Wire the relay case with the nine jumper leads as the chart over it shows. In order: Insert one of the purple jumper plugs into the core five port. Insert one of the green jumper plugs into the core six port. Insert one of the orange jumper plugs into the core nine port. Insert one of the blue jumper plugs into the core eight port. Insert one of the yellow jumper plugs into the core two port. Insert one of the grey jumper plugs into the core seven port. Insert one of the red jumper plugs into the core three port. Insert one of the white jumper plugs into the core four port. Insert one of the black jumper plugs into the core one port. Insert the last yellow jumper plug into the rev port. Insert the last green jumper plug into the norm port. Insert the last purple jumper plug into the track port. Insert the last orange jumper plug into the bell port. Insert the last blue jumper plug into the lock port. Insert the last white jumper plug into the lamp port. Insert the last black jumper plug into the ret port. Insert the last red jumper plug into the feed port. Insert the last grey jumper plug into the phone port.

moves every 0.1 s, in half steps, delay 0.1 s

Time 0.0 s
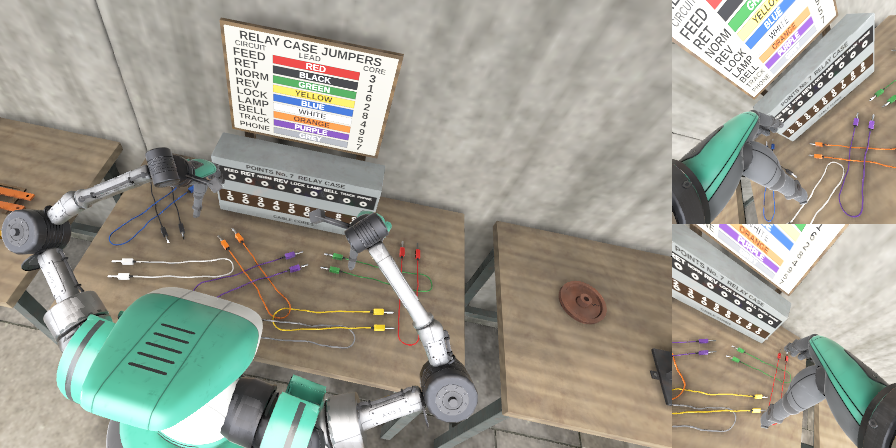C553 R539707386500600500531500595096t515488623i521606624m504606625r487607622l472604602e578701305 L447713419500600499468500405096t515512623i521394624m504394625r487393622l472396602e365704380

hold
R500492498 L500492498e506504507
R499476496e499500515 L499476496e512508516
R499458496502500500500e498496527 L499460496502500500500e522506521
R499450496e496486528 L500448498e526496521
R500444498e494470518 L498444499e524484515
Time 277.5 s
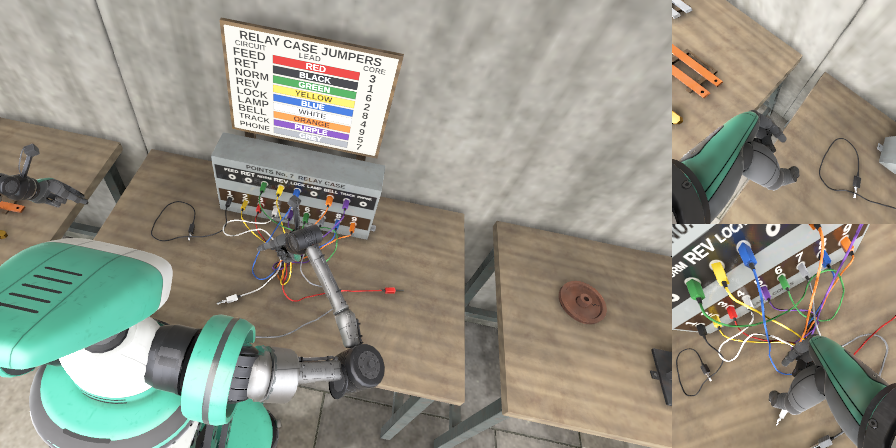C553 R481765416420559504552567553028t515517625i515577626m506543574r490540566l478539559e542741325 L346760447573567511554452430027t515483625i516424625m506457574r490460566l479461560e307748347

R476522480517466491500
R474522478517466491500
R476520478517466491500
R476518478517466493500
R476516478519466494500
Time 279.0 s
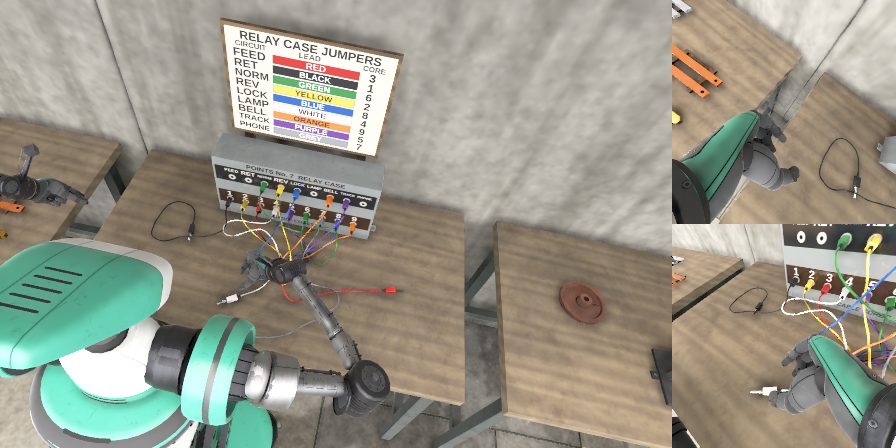C553 R464778397439576477487519597028t515517625i515577626m506543574r490540566l478539559e544739314 L346760447573567511554452430027t515483625i516424625m506457574r490460566l479461560e307748347

R481512475521468506500
R484528477520472507500
R488542480514478508500
R494540489507488505500
R497528496
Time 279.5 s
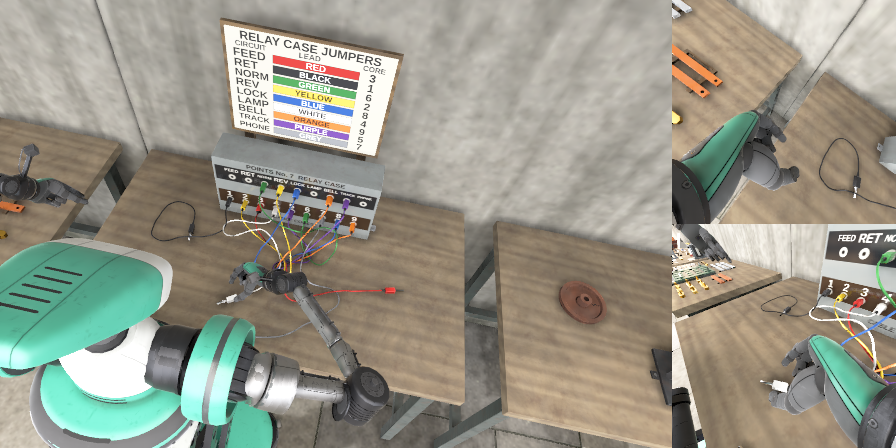C553 R460785391441576474461500592028t515517625i515577626m506543574r490540566l478539559e543741310 L346760447573567511554452430027t515483625i516424625m506457574r490460566l479461560e307748347

R498514500
hold
hold
hold
R502500500
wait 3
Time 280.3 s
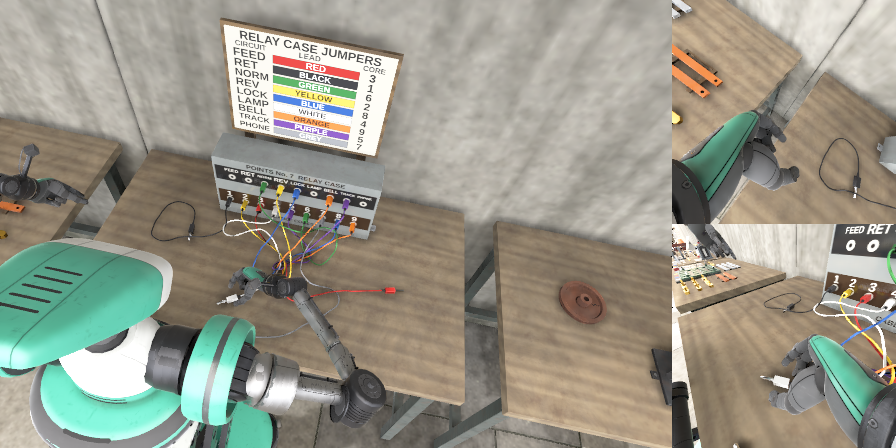C553 R460788391441576475460500592028t515517625i515577626m506543574r490540566l478539559e542742310 L346760447573567511554452431027t515483625i516424625m506457574r490460566l479461560e307748347

R497522507500496500500t500507500i500494500
R494542513t500512500i500488500
R494548513500496500500t500513500i500487500
R497540507t500512500i501487500
R498524502t500503499i500496499
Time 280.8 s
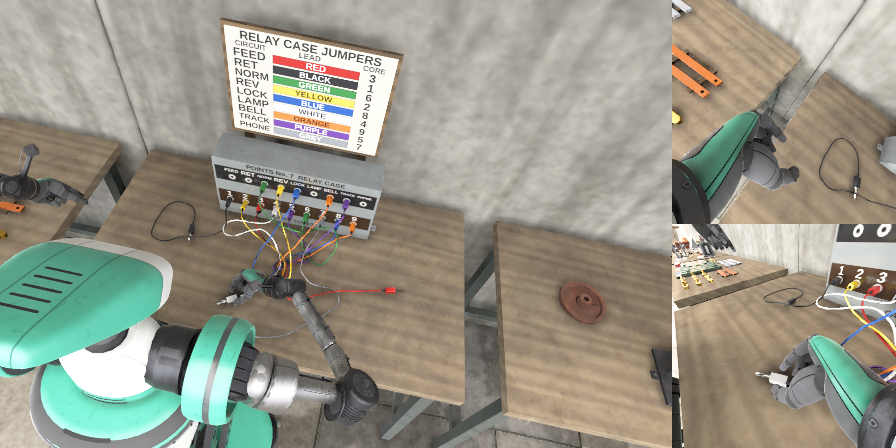C553 R459795393441576473458500591010t515529625i515565626m506543574r490540566l478539559e539748312 L346760447573567511554452431027t515483625i516424625m506457574r490460566l479461560e307748347

R500510498t501509497i501490497m500500498r500500498l501500499
Rt501516495i502483494m500500497r500500497l501500497
Rt502520494i503481493
Rm500500497r500500497
Rm500500497r500500497l500500498
Rm500500497l500500498
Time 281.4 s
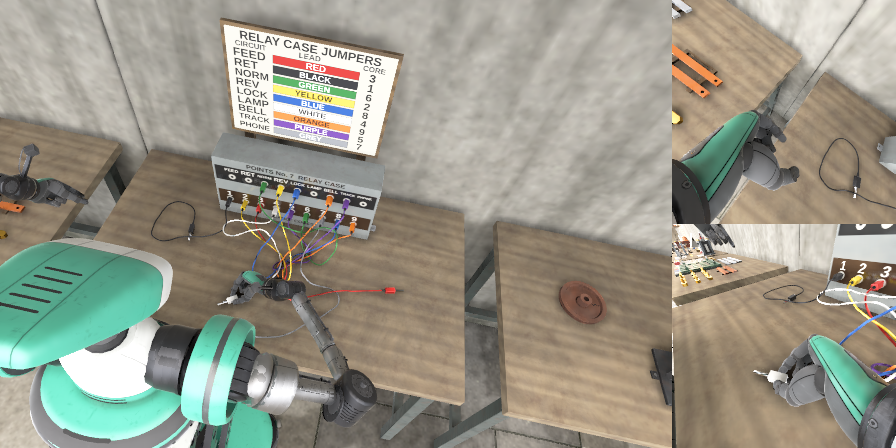C553 R459797393442577473458500591002t515534624i516558625m506544571r490540562l479539556e538749312 L346760447573567511554452430027t515483625i516424625m506457574r490460566l479461560e307748347

Rm500500497r500500497l500501498
Rm500500497l501501498
Rm500500497r500501497l500501498
hold
Rm500500497r500501498l500500498
R500494502t502522491i504479491l500501498
R498470502500502498500t504530486i506471485m500501498r499501499
R498446502498506498500t504531485i506470484
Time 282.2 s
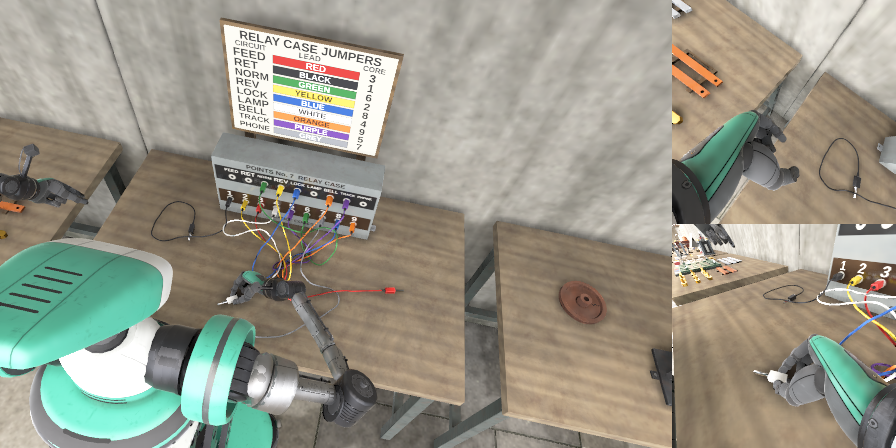C553 R459797393442577473458500591002t515534624i516559625m506544564r490541557l479541552e538749312 L346760447573567511554452431027t515483625i516424625m506457574r491460566l479461560e307748347

R495440507491514496500i506469484m500501499r499501499
R492448512485524495500r500501499
R489462516481532495500
R489472516479534496500
R489476516479534496500
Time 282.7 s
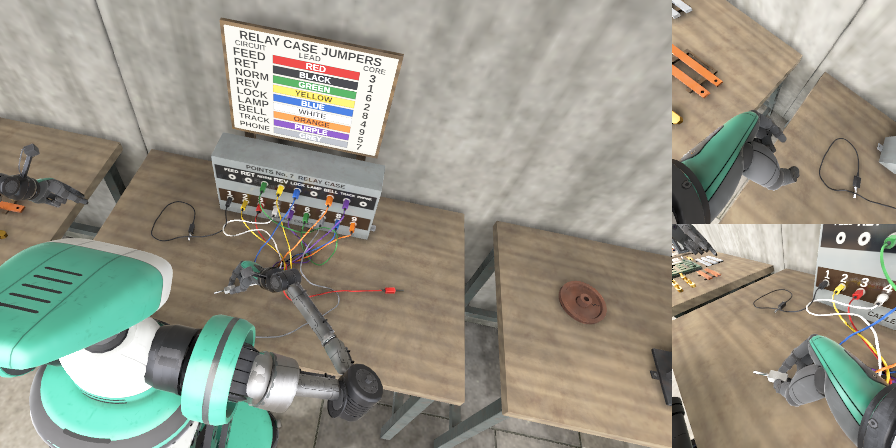C553 R457785395441576475473510596001t515536623i516559625m506545563r490542556l478542551e541745314 L346760447573567511554452430027t515483625i516424625m506457574r490460566l479461560e307748347

R489476516479534496500
R489478516479534498500
R489478516478534500500
R489478516478534502500
R491478516478534502500
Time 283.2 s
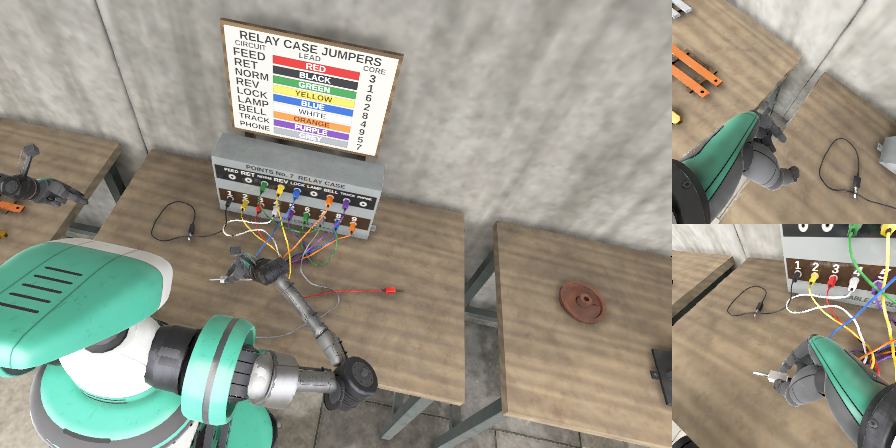C553 R454779400436574479502529596001t515536623i516559625m506545563r490543556l478542551e538749320 L346760447573567511554452431027t515483625i516424625m506457574r490460566l479461560e307748347

R493480516478532504500
R497478517478532504500
R503480518479532506500
R507480517479534506500
R511482518477534508500
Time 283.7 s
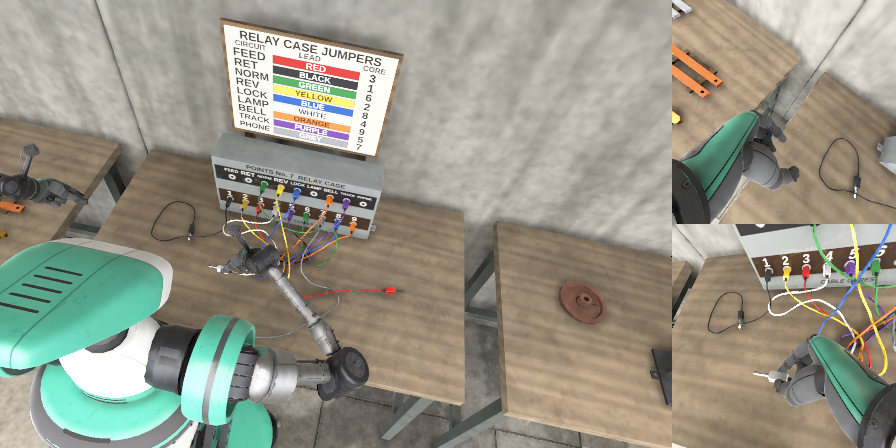C553 R453774404428568485527547584001t515536623i516559625m506545563r490543556l478542551e535752327 L346760447573567511554452431027t515483625i516424625m506457574r490460566l479461560e307748347

R516480519477532508500
R520482521479532510500
R526484520480532512500
R530484521480530514500
R537484522480530514500
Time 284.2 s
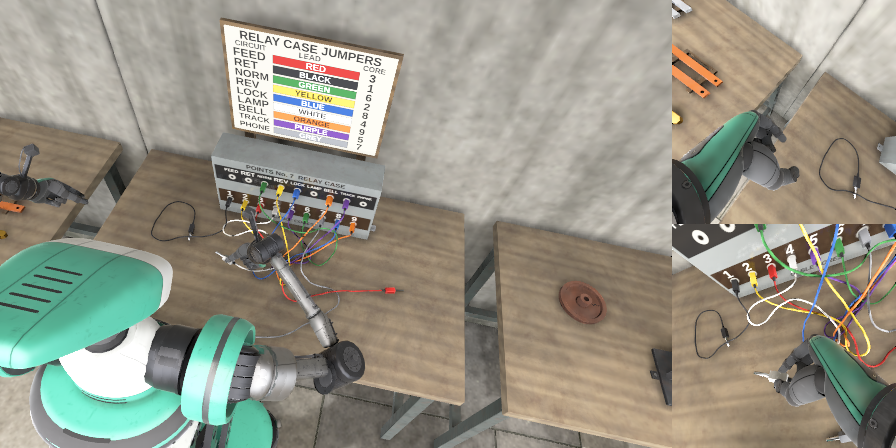C553 R457769410420560495544564562001t515536623i516559625m506545563r490543556l478542551e533753331 L346760447573567511554452431027t515483625i516424625m506457574r490460566l479461560e307748347

R541484523481532516500
R545486522481532516500
R549488524483530517500
R551488523483530517500
R553488523483530519500e510490490
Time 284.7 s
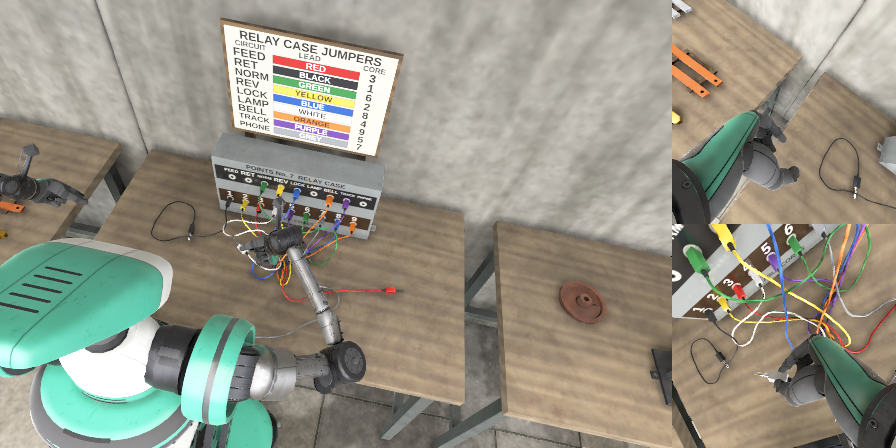C553 R467765416413548509548580537001t515536623i516559625m506545563r490543556l478542551e533752331 L346760447573567511554452431027t515483625i516424625m506457574r490460566l479461560e307748347

R551486523485532519500
R551488523487532521500
R551488521488530523500
R551488521488530523500
R549488522490532522500
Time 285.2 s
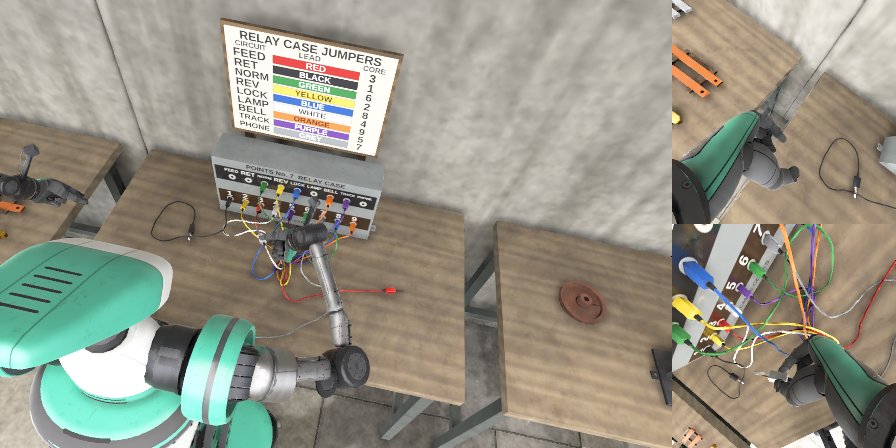C553 R481761423410534528539591514001t515536623i516559625m506545563r490543556l478542551e535751328 L346760447573567511554452430027t515483625i516424625m506457574r490460566l479461560e307748347

R549488522492532522500
R549488522492530524500
R549486522494530523500
R547488522496532523500
R547488522496532525500
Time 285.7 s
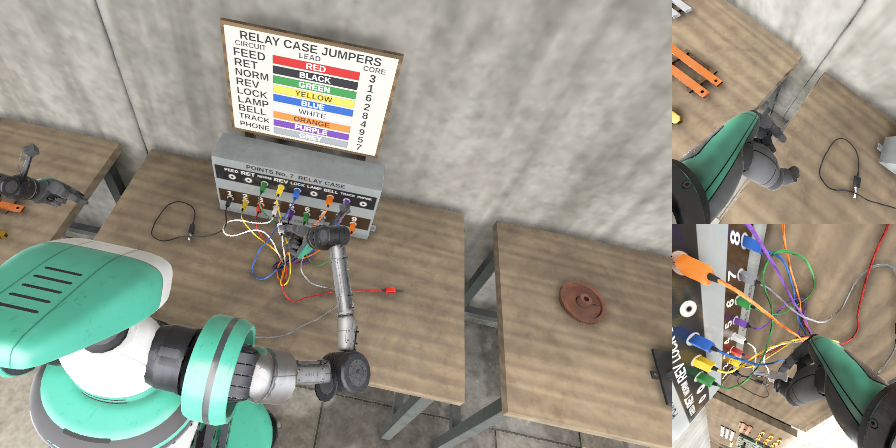C553 R493757429415519550521598498001t515536623i516559625m506545563r490543556l478542551e535751326 L346760447573567511554452431027t515483625i516424625m506457574r490460566l479461560e307748347

R547488522496532525500
R547490524498530525500
R543490527500530522500
R540496540502524520500
R533502549501518514500
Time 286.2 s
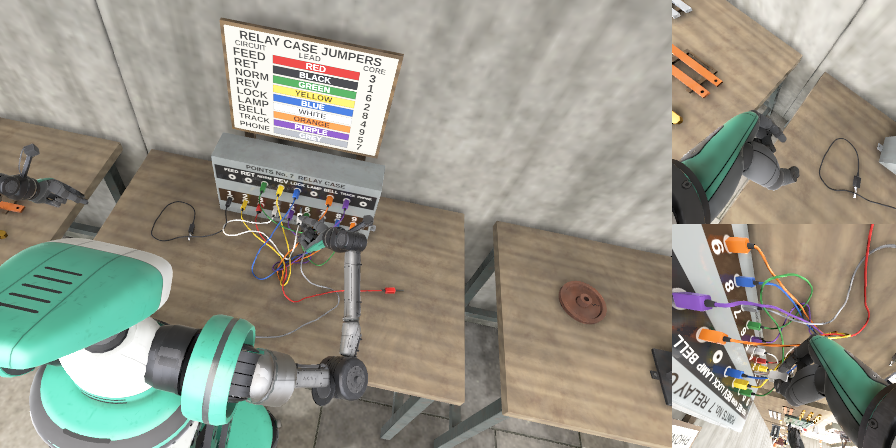C553 R506754436430504571498600493001t515536623i516559625m506545563r490543556l478542551e534754324 L346760447573567511554452430027t515483625i516424625m506457574r490460566l479461560e307748347

R520506543501510508500
R510504531t504531485i506468483
R503504516
hold
hold
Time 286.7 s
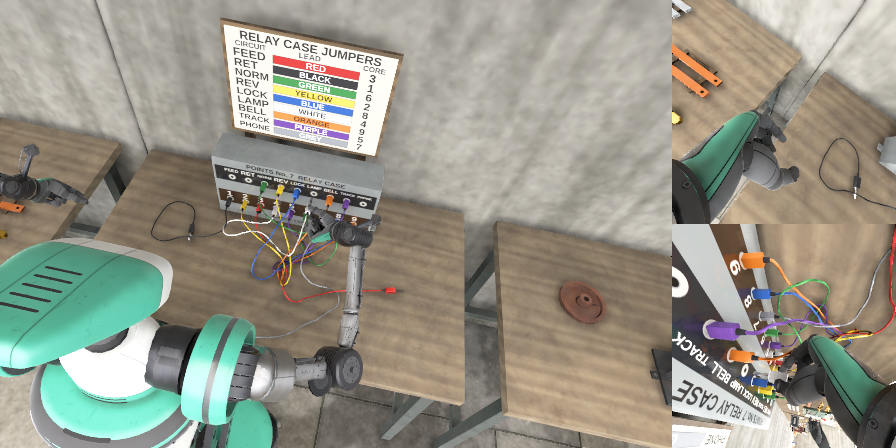C553 R511755446436498577490599494001t514536623i517559625m506545563r490543556l478542551e532755330 L346760447573567511554452431027t515483625i516424625m506457574r490460566l479461560e307748347

hold
hold
R503498504496500501500
R505498507492498501500
R505498507492496501500
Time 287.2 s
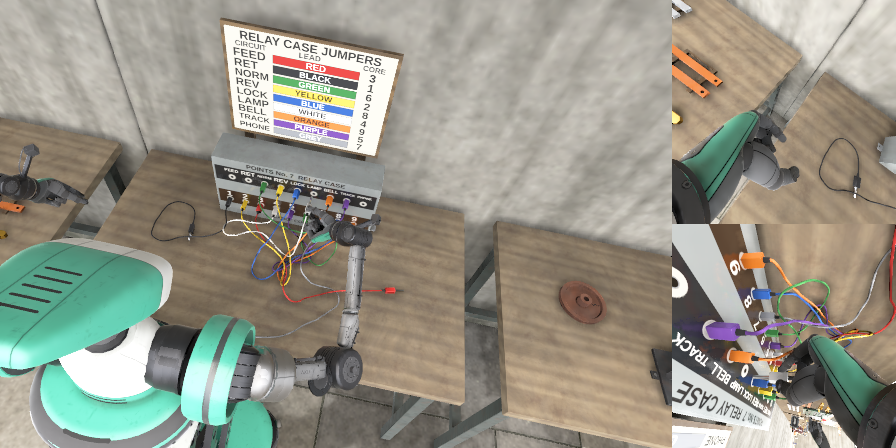C553 R511755446436499577490599493001t512536623i517559625m506545563r490543556l478542551e532754330 L346760447573567511554452430027t515483625i516424625m506457574r490460566l479461560e307748347

R503500506494498501500
hold
hold
hold
R500498500500498500500
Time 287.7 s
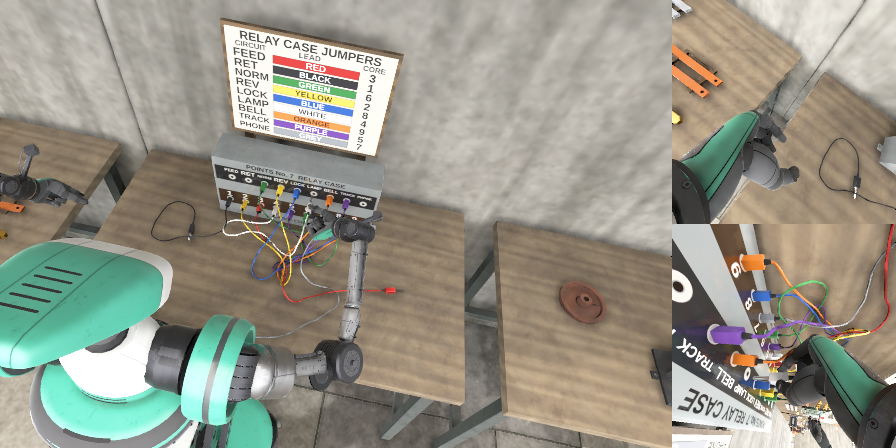C553 R512755447435502576489599489001t511536623i517559625m506545563r490543556l478542551e532753333 L346760447573567511554452431027t515483625i516424625m506457574r490460566l479461560e307748347

hold
hold
hold
R502498500494502501500
R502498500488504502500
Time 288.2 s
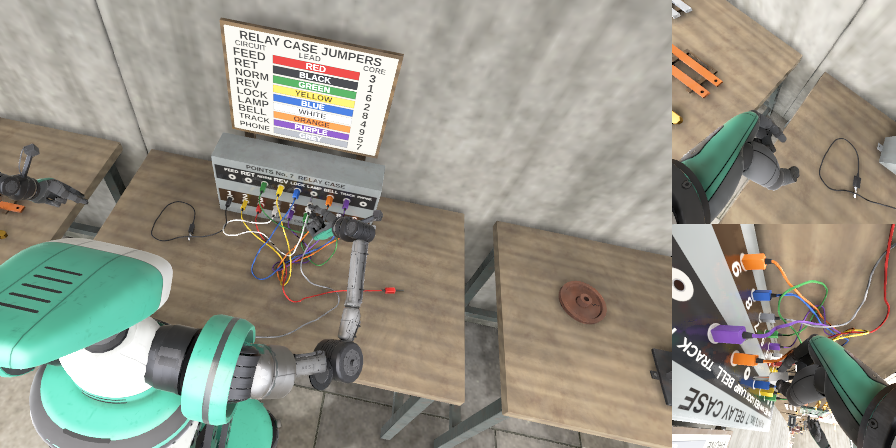C553 R512755447434502575489599488001t511536623i517559625m506545563r490543556l478542551e532753334 L346760447573567511554452431027t515483625i516424625m506457574r490460566l479461560e307748347

R500498502486506501500
R500498502486504501500
R500496502490504502500
R500498500492502501500
hold
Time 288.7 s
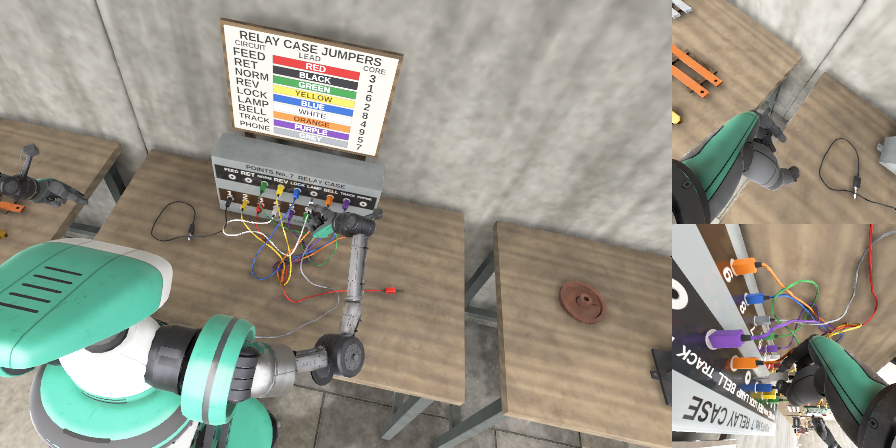C553 R512755448437509577487597478000t511537623i517559625m506545563r490543556l478542551e532751336 L346760447573567511554452431027t515483625i516424625m506457574r491460566l479461560e307748347

hold
hold
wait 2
R501500508496500501500
R503498516494500501500
R504498524
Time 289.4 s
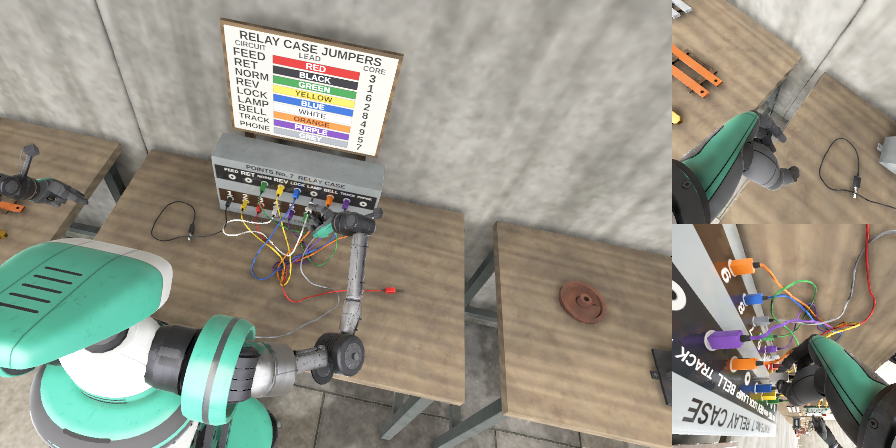C553 R512755448437511577487596476000t511537623i517559625m506545563r490543556l478542551e532750337 L346760447573567511554452430027t515483625i516424625m506457574r490460566l479461560e307748347

R505498528498502500500
R505498528
R505498526
R503498518
hold
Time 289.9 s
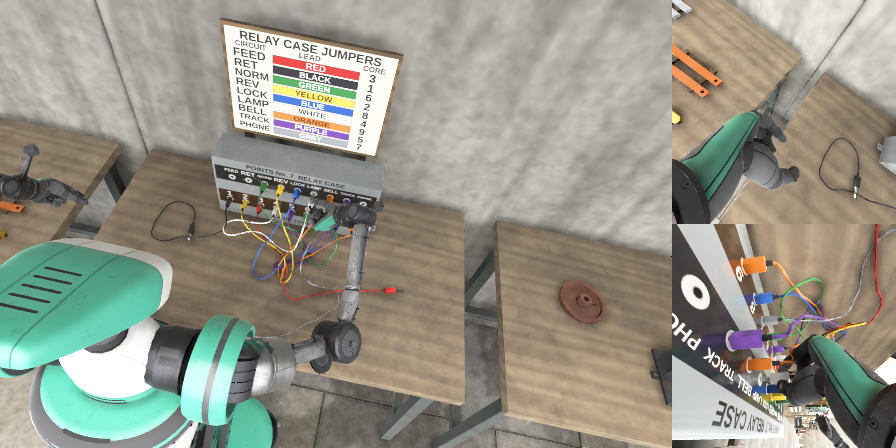C553 R513755454438512577486596474000t510537623i517559625m506545563r490543556l478542551e530748344 L346760447573567511554452430027t515483625i516424625m506457574r490460566l479461560e307748347

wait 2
R501498506t509529486
R501498508t508521491i504476489m500500502r500500502l500499501
R501498506t506505499i500492497m500499505r500499503l500499503
R500498498t506493502i500505500m500497508r500498508l501497506
R500498478t506491502i499506500m500499509r500499505l501498507
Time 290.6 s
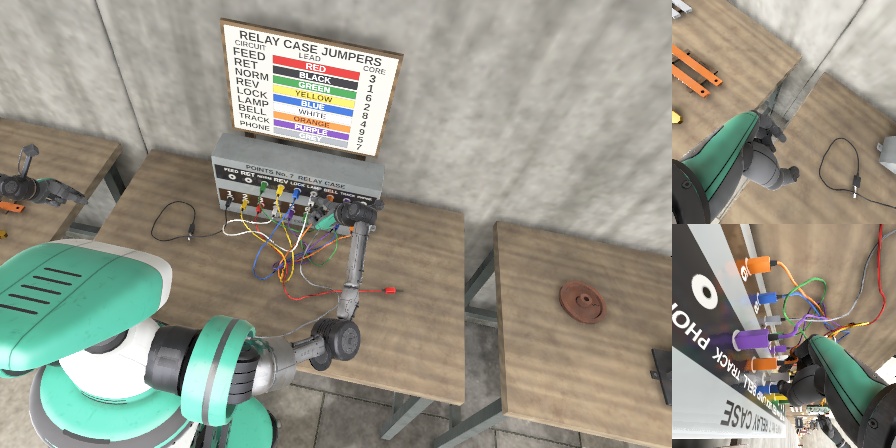C553 R513755455438512577487596474001t509536623i516560625m506545565r490542558l478541552e530748345 L346760447573567511554452430027t515483625i516424625m506457574r490460566l479461560e307748347

R498498458t505491501i499506500
R501488463t502495500i499505500r500500502
R503478483t500499500m500501502r500500502l500500501
R503480506i500499500r500500502l500500501
R503490516t499501500r500500502
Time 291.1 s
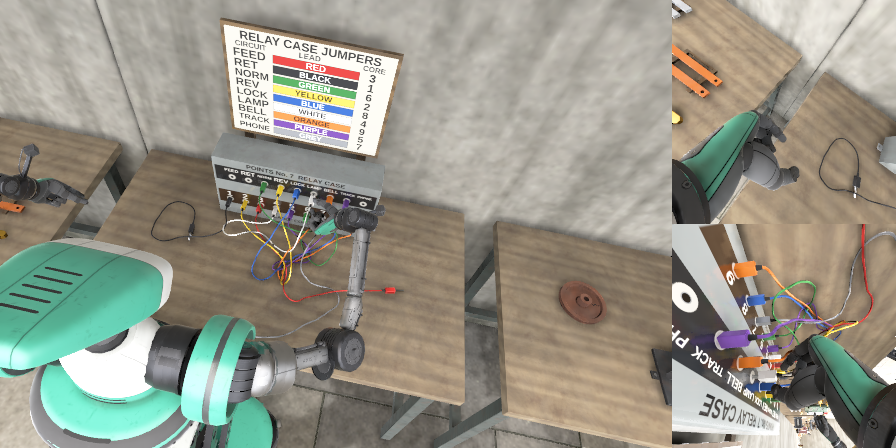C553 R514752449438512577487596474013t516527624i515567625m507544574r490541564l479539559e532749339 L346760447573567511554452430027t515483625i516424625m506457574r490460566l479461560e307748347

R502496522
R504494524r500499501
R505492530i501497500
R506494535i501493500
R504498532i501490499
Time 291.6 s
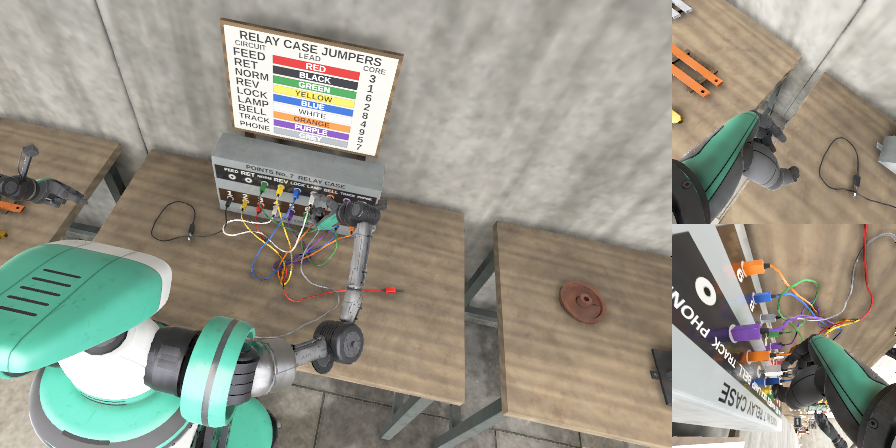C553 R515750452437513577487595473016t515528624i514574626m507544575r490540566l478539560e531746345 L346759446573567511554452430027t515483625i516424625m506457574r490460566l479461560e307748347

Ri502487498
Ri502488498
Ri502488498
R494492503
R492508501i501487498
